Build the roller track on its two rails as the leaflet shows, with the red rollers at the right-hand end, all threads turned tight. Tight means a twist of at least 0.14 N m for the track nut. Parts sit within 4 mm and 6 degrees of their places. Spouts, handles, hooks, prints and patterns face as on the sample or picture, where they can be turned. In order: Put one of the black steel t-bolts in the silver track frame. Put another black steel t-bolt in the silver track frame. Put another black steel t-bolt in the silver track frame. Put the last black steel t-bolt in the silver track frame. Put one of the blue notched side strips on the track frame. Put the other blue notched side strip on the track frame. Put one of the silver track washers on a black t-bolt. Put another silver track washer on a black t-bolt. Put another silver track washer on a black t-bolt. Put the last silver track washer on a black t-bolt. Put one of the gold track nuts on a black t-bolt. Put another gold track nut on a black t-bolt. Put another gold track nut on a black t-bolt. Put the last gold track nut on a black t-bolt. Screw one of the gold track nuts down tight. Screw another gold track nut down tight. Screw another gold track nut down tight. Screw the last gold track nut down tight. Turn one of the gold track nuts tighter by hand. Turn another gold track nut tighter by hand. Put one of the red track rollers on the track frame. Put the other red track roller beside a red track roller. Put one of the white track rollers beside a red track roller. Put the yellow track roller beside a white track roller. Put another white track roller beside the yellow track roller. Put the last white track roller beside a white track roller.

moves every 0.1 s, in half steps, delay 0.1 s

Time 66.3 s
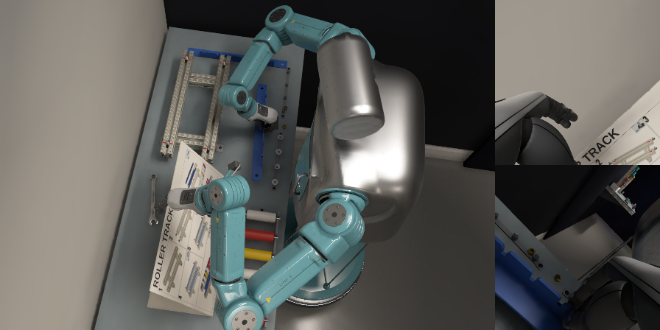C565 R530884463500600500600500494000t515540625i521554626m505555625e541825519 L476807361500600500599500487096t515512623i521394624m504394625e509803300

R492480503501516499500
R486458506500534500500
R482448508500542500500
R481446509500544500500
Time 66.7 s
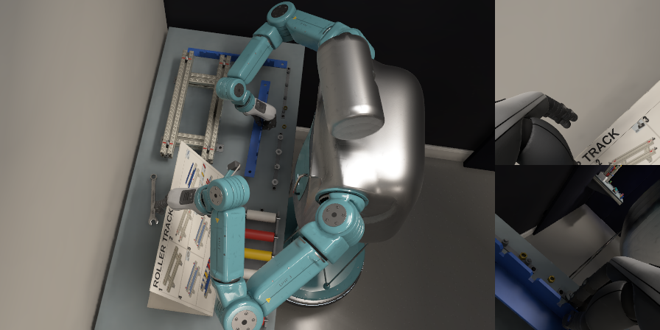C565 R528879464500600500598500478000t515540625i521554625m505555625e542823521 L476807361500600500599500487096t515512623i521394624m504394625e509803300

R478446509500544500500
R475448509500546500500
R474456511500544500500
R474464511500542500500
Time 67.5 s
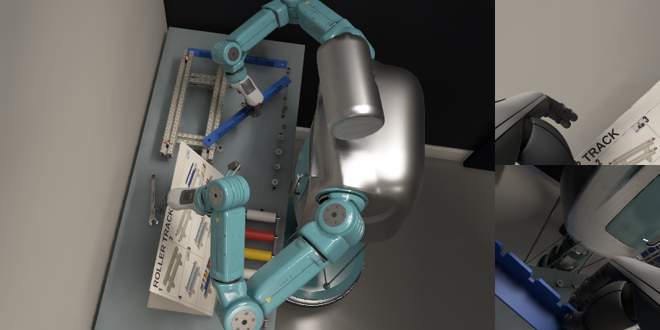C565 R518863468500600501564500423000t515540625i521554625m505555625e550814530 L476807361500600500599500487096t515512623i521394624m504394625e509803300

R483494506500544500500
R483496506500544500500
R482496508501544501500
R481496509500546503500
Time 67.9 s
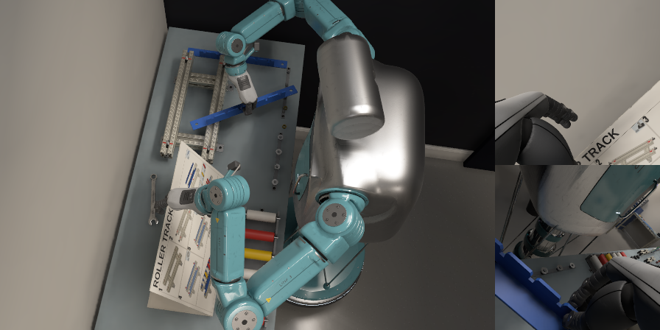C565 R514862469501600501535501406000t515540625i521554625m505555625e556810534 L476807361500600500599500487096t515512623i521394624m504394625e509803300

R481498509499546501500t502514495
R481500509500544500500
R479498508500544500500
R479498508500544500500
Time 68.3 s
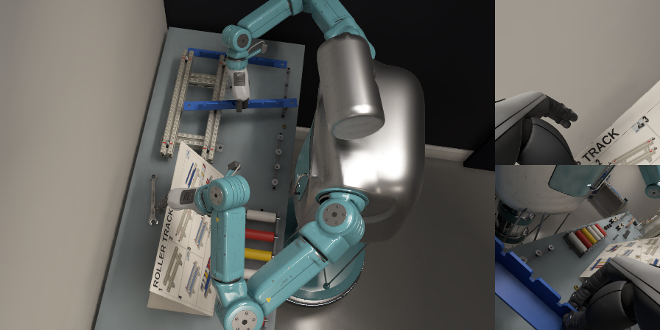C565 R510862471501600501502501400000t515540625i521554625m505555625e561808537 L476807361500600500599500487096t515512623i521394624m504394625e509803300

R479498508500546500500
R479500508501546501500
R479500508500544500500
R481498509500544500500
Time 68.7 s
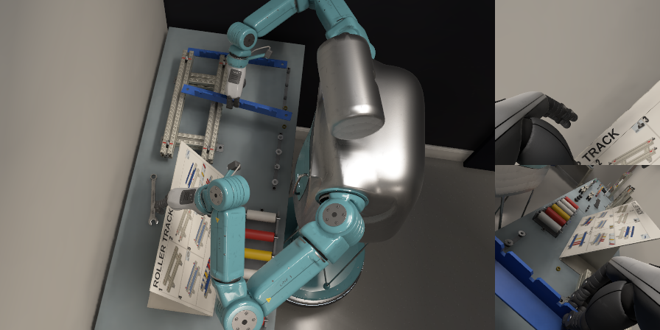C565 R506862472501600501473501404000t515540625i521554625m505555625e566806539 L476807361500600500599500487096t515512623i521394624m504394625e509803300

R481498509500546500500
R479498508500546500500
R479498508500544500500
R479498508500546500500
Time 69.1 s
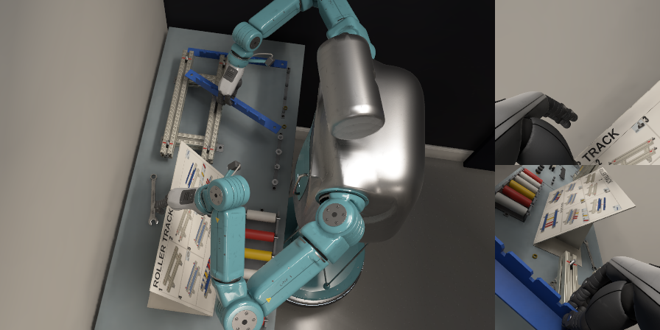C565 R501862474501600500439501420000t515540625i521554626m505555625e568805539 L476807361500600500599500487096t515512623i521394624m504394625e509803300

R479500508500546500500
R479498508500546500500
R481498509501546499500
R479498508500546500500
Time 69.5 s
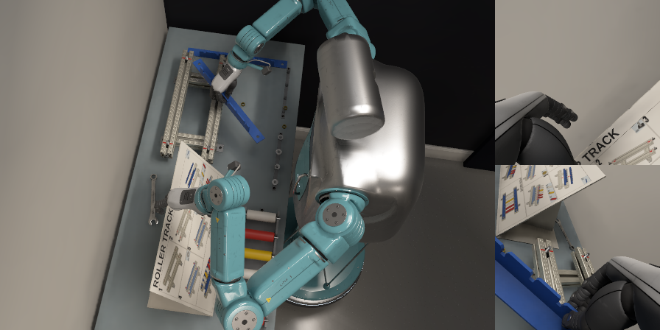C565 R496862476502600500416501445000t515540625i521554625m505555625e568806539 L476807361500600500599500487096t515512623i521394624m504394625e509803300

R478500509500546500500e484512494
R479500508500544500500
R479498508500544500500
R481498509500546500500
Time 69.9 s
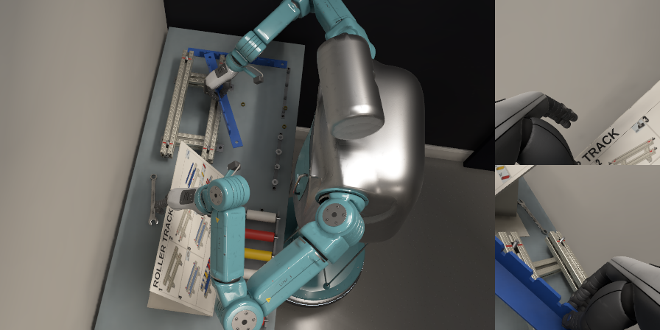C565 R492862478502600500403502475000t516540625i521554626m505555625e565809538 L476807361500600500599500487096t515512623i521394624m504394625e509803300

R481500509500546500500
R483502506500544500500
R487512505501532499500
R492518503501518499500
